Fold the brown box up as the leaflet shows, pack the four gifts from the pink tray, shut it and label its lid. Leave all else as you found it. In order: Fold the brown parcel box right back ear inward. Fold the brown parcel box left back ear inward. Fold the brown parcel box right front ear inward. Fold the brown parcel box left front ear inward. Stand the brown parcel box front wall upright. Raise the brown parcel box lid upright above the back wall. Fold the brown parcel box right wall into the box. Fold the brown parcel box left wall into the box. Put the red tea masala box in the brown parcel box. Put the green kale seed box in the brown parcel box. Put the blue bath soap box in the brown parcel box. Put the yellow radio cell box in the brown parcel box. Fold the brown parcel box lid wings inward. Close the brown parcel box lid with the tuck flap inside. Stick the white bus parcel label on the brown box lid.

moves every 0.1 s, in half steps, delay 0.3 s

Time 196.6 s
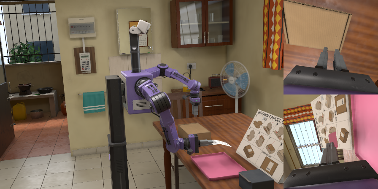C511 R593653644600500500500600500000e520582599 L593648777500600500483500599021e539566836

R478502632
R478502634
R478504632
R478504634
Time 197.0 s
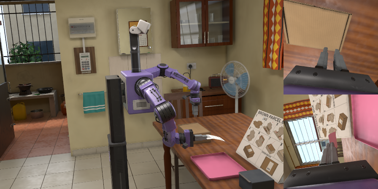C511 R590653667600500500500600500000e525596603 L593648777500600500483500599021e539566836

R478504632
R476504634e506600590
R476504634e488598594
R476502632e478594602
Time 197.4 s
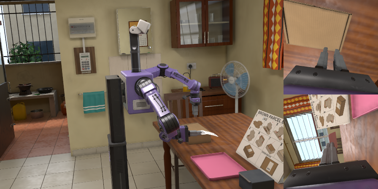C511 R586653690600500500500600500000e531614613 L593648777500600500483500599021e539566836

R478502632e474584608
R478504632e474574614
R478504634e480560620
R478504632e488546622
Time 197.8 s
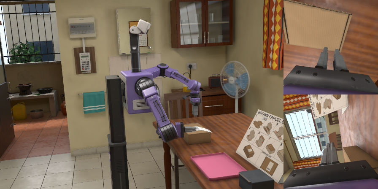C511 R582654713600500500500600500000e530631630 L593648777500600500483500599021e539566836

R478504632e482536624
R478504626e474528618
R484502588e475516582
R491500544
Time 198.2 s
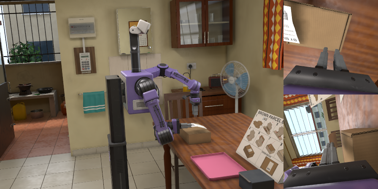C511 R578655737600500499500600500000e526643651 L593648777500600500483500599021e539566836

R498502510
hold
hold
hold
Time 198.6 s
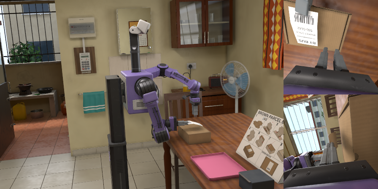C511 R576655751600500500500600500000e522646667 L593648777500600500483500599021e539566836

hold
R500516500498500510500 L505516464
R500532498496500518500e482504498 L511530428
R500544498496500526500e470508499 L516546398
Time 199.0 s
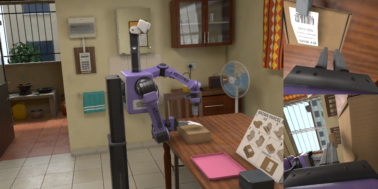C511 R576655751600500500500600500000e523646667 L593648777500600500483500599021e539566836

R502542498496500528500e462508499 L518550396500498500500
R500532500496500526500e466508501 L515566414
R498524502496500520500e472504500 L509578440
R498514502496500512500e484502500 L503570468
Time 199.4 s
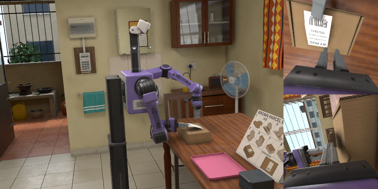C511 R576660751599511500489599498000e520647667 L595653765500600500483500599021e544568829

L502550488
L500528498
L500520500
L500510500
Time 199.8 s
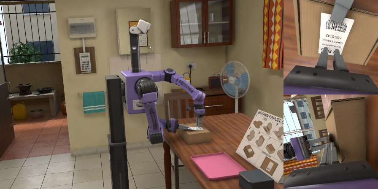C511 R576664751598522500478597496000e515648667 L596665755499600500482500598021e551575817

R500500500500498500513
hold
hold
hold
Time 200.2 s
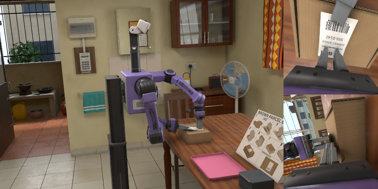C511 R576664751598522499478597496005e515648668 L596667755500600500482500598020e551577816

R494500498
R476496494502498500500
R452492493502496502500
R438492491502494502500
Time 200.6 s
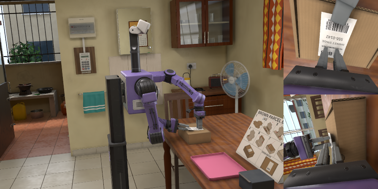C511 R576664751598522500478597496013e515648667 L596667755500600500482500598020e551577816

R436500491500494500500
R452520493500494500500
R470540497502494500500
R492556498
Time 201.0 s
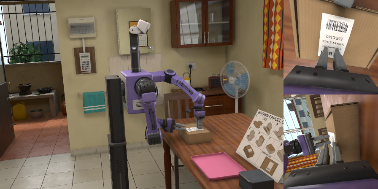C511 R568663750597523503477597496013e512648665 L596667755500600500482500598020e551577816

R504560500
R514546502500498500500e514500506
R520526504
hold
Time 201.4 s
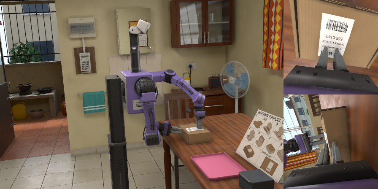C511 R563670749597523506478597496013e509648662 L596667755500600500482500598020e551577816

R510502502
hold
hold
hold
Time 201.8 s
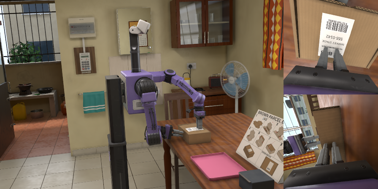C511 R565674749597522507478597496013e511648663 L596667755500600500482500598020e551577816

L498506500
L488506498
L476504496
L464504495
L460504493
L460504493
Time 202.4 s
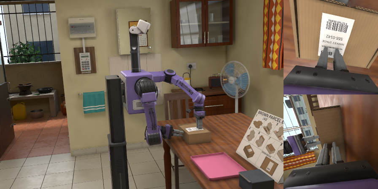C511 R566674750597523507478597496013e511648663 L596667755500600500482500598021e551577816

L460504493
L462504493
L462504493
L462504495
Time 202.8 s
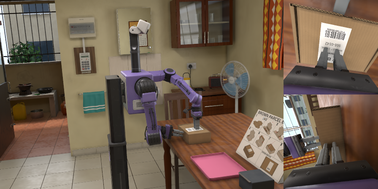C511 R565674750597523507478597496013e511648663 L590668754500600500482500598021e550575818

L460504495
L462502495
L462502493
L464502493
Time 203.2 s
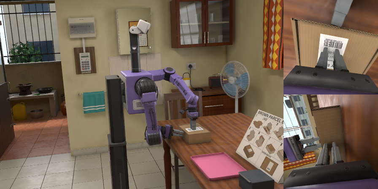C511 R565674749597523507478597496013e511648663 L584668753501600500482500598021e550573819

L464504495
L476502496
L486502498
hold
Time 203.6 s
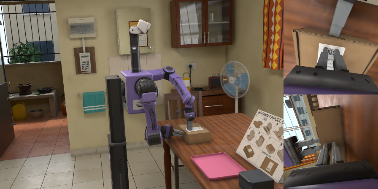C511 R565674749597523507478597496013e511648663 L577668752500600500482500598021e550571819

hold
hold
R492498498 L500488500
R484492490500500500540 L500470502500500500539e494486510
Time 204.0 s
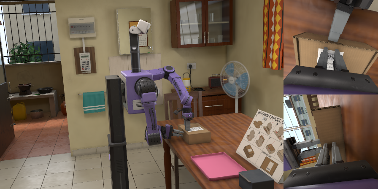C511 R565674749597523507478597496013e511648663 L574668751500600500482500598021e550570819

R483474460500500500540 L500438512e484466526
R493454424500500500540 L496414524e475452538
R504442396500500500517 L491406544e463444553
R514440386 L483414560e451448565
R522442386 L475434578e439460577
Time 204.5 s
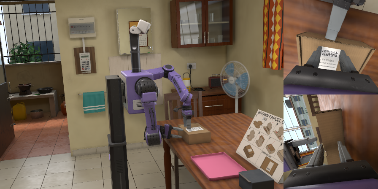C511 R563672746597523507478597496053e510648661 L574662752500600500482500598060e549568821

R528446387 L470450593e429474583
R530446387 L466462603e421484583
R528450393 L466466605e413492584
R519462424 L464468603e405498580
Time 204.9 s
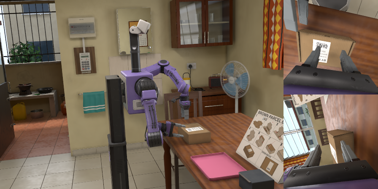C511 R566662727597523508477597496060e512643641 L571648763501600500482500598060e541559831

L466470597e405502570
L475480568e431506547
L489490538
hold
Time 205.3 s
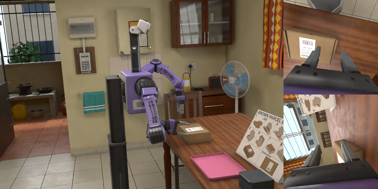C511 R570654710597523508477597496060e514631624 L565642780501600500482501598060e526557846

R502502496
hold
hold
hold
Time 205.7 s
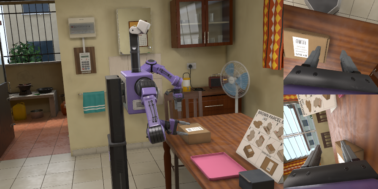C511 R570654710597523507478597496060e514631623 L562640787500600500482500598060e517558853

hold
hold
L500500498
hold
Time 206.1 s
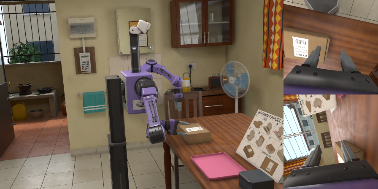C511 R570654710597523507478597496060e514631623 L562640787500600500482500598060e517558852

hold
hold
hold
hold
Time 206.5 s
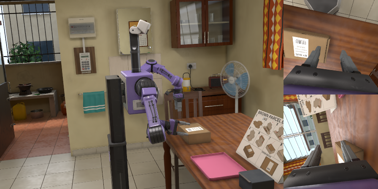C511 R570654710597523507478597496060e514631623 L562640787500600500482500598060e517558852

hold
hold
hold
hold
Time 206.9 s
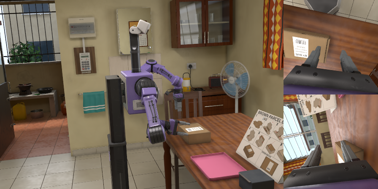C511 R570654710597523507478597496060e514631623 L562640787500600500482500598060e517558852

hold
hold
hold
hold
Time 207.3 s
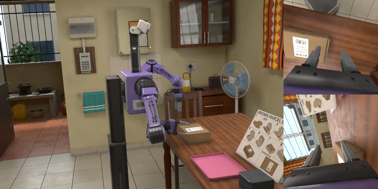C511 R570654710597523507478597496060e514631623 L562640787500600500482500598060e517558852

done
